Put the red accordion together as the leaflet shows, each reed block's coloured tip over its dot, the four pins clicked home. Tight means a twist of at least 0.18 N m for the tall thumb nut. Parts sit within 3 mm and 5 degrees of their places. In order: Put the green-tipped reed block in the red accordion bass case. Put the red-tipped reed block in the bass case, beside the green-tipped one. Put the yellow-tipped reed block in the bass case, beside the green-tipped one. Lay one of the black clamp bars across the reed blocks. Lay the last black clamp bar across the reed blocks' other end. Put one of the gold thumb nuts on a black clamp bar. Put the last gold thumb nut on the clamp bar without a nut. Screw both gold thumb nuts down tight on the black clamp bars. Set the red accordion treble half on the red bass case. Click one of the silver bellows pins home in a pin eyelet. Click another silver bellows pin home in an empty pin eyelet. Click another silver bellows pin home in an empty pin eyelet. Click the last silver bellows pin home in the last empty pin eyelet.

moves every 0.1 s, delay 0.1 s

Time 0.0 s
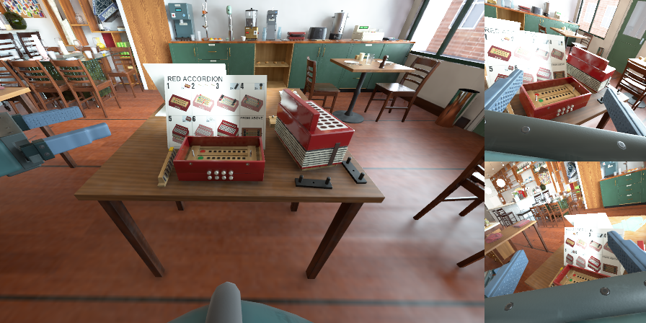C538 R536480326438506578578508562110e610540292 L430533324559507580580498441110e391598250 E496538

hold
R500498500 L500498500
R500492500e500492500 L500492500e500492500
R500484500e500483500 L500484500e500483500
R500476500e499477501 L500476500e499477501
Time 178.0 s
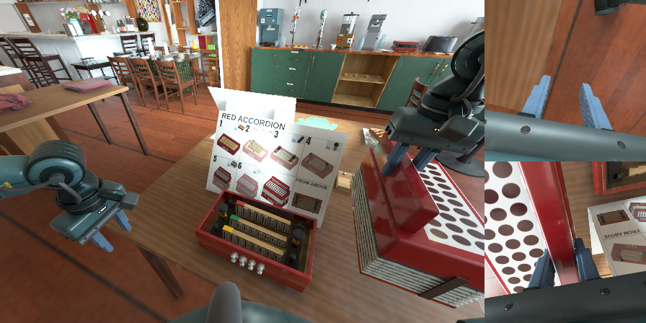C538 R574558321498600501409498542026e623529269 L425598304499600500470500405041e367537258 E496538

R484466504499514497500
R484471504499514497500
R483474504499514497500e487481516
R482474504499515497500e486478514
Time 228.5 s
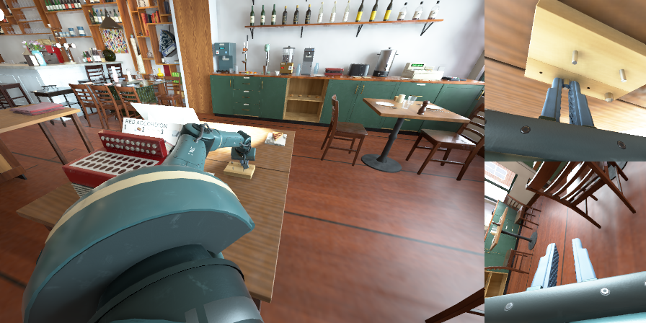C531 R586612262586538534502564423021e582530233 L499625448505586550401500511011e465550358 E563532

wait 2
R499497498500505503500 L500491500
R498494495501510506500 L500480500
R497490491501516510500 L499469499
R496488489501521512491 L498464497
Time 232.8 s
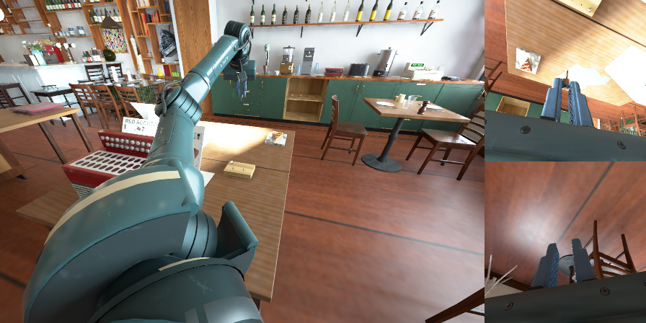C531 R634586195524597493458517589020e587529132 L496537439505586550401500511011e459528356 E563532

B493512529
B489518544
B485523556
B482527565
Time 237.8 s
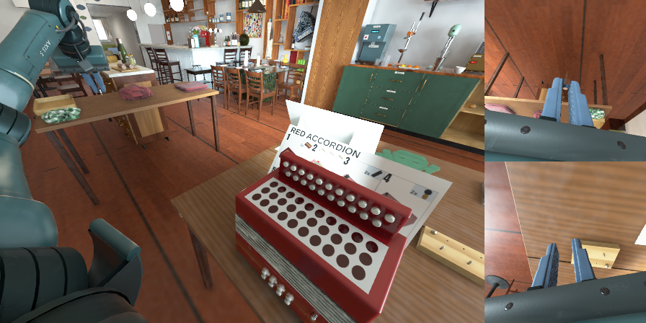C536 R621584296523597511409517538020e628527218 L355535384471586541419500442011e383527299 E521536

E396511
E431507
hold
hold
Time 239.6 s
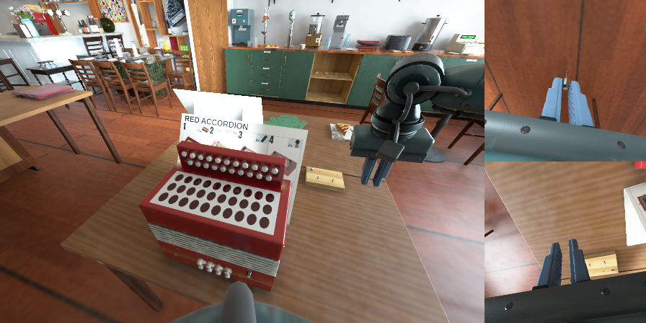C538 R563570319512599498412512546012e615516276 L341556322490599510452504412011e364532250 E499538

R452493474493529508500e487489512 L553530503493498483500
R452493477494529509500e488490510 L554530504493498483500
R452494480495529510500e489491508 L554529503493497483500
R453495484497530510500 L553529503492497483500
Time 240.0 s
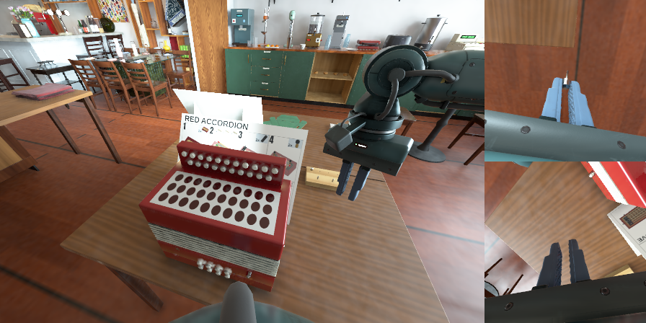C538 R543566308498599486437509577012e610511281 L364568323514599499457505410011e364534252 E499538

R454496488498529510500 L553529504493498483500
R456496492498529511500 L553529505493498483500
R456497495499529511500 L553528504493497483500e503505511
R458498500501529511500 L553527504493497483500e504504513
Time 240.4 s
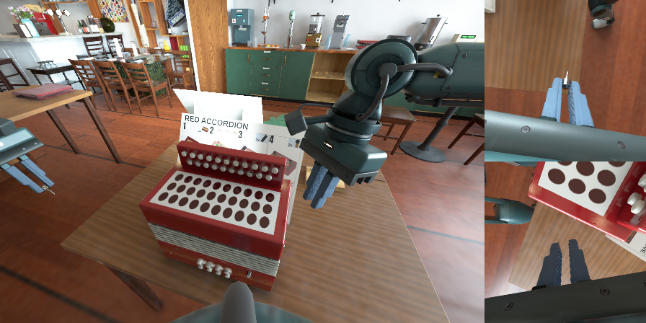C538 R524564303478597488474506596012e606508284 L386581325537592489461505408011e365537256 E499538

R459499503502529510500 L552527504493497483500
R460500507503530510500e484484504 L553528504493497483500
R462500511503529510500e480479504 L552528504493497484500
R465500513504528510500 L552527505494498484500
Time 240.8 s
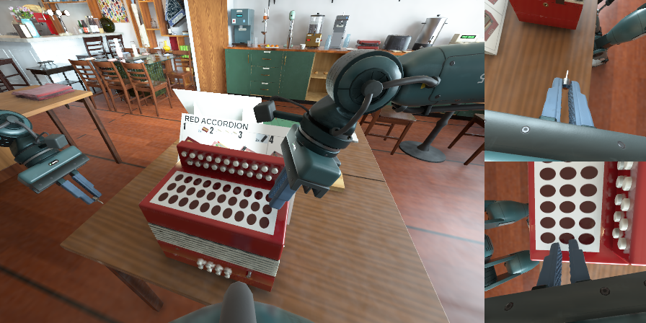C538 R506564305463593504516502599012e598501286 L409592326559579482466503406011e368541263 E499538

R469501513505526509500 L552526505494498484500
R475502511504521507500 L550526505493497484500
R482501508503515505500 L548525505493497484500
R491500504501508503500 L540521504495498487500
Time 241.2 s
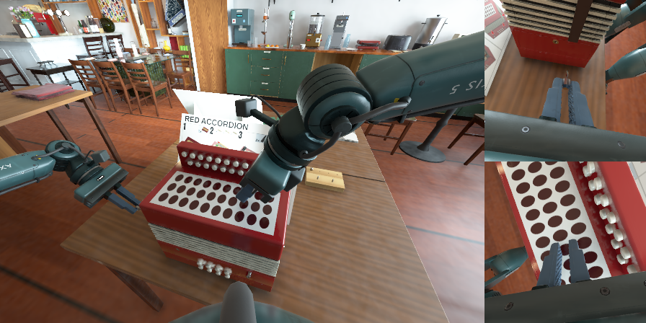C538 R494565310457587523547500588012e588493287 L430604328576561477470501405011e373550272 E499538

L530515502496498491500
R500499501 L516507502498499495500
hold
L500501500
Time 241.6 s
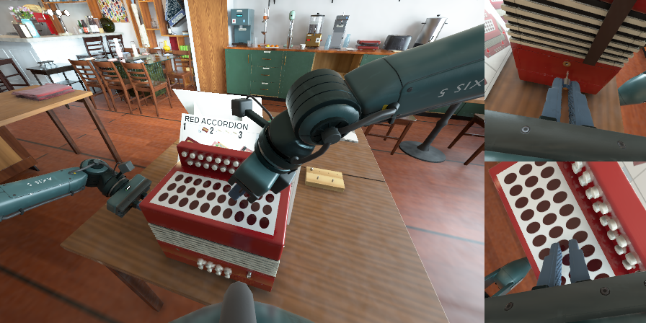C538 R493565311457587525551501586012e587493287 L441609329583550476472500404011e376554275 E499538

hold
hold
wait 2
R501500500
hold
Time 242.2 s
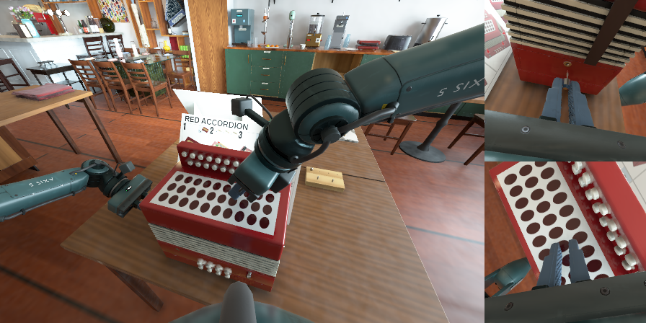C538 R493565311457587525551501586012e587493287 L441610329583550476472500404011e376554275 E499538

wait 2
L502500500
L505500500500500499500
L506500499
L506501498
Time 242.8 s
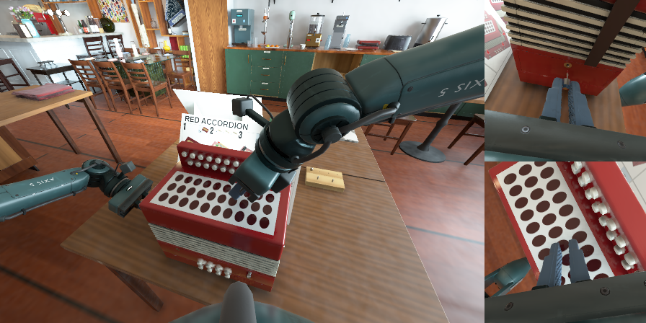C538 R493565311457587525551501586012e587493287 L442610329583550476472500404011e376555275 E499538

L505500498
L504500499
L504500499
L505500499
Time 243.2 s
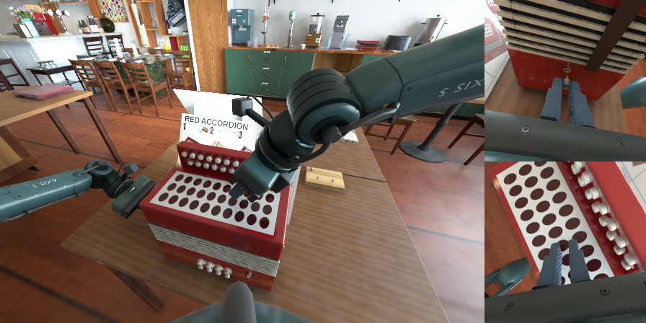C538 R493565311457587525551501586012e587493287 L444610328583550476472500404011e376555275 E499538

hold
L502499499
hold
hold
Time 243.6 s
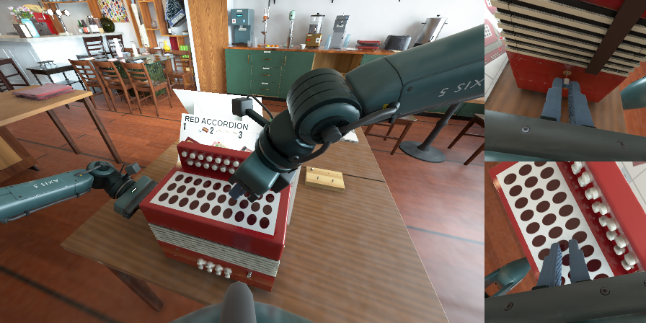C538 R493565311457587525551501586012e588493287 L445610328583550476472500404011e376555275 E499538

R500504500 L504499499
R500509499 L507499498
R501511499 L509499497e501497503
R501511500 L511499497
R500511500 L510499497
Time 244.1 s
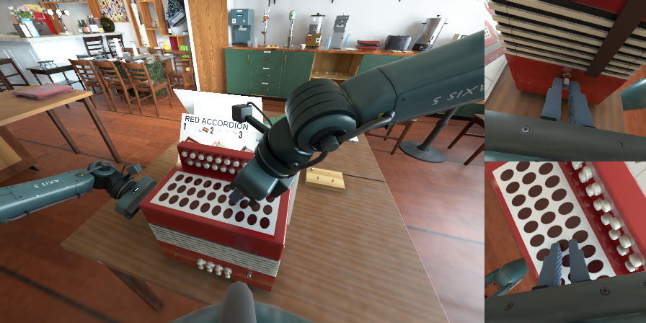C538 R493568310457587525551501586012e587494288 L447610327583550476472500404011e376554276 E499538

R500510500 L510499497
R501508499 L510499497
Re495498501
R501508499499500499500
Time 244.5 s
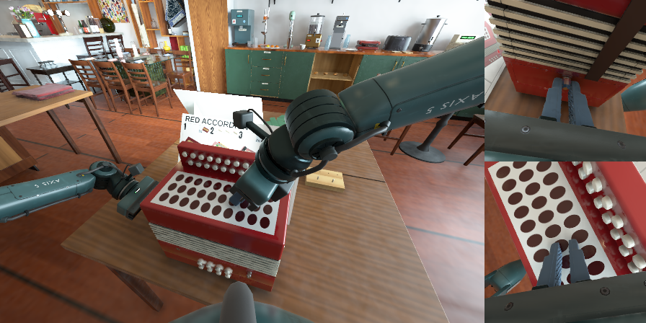C538 R493569311456586526551500586012e587493288 L448610327583551477473500404011e376553276 E499538

hold
R501509500
R501510500 L505499499
R501512500 L501499500499501499510
R501515500 L500499500499501499507
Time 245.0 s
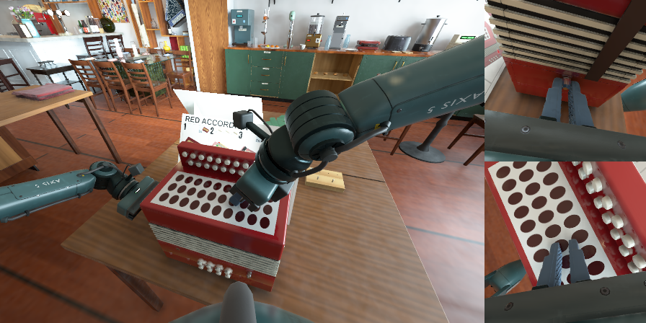C538 R493570311456586526551500586012e586493288 L448610328583550476472500404011e376554276 E499538

R501516500 L498501501499500498500
R501517500 L493500503498500493500
L489498504496500486500
L491497504494500480500
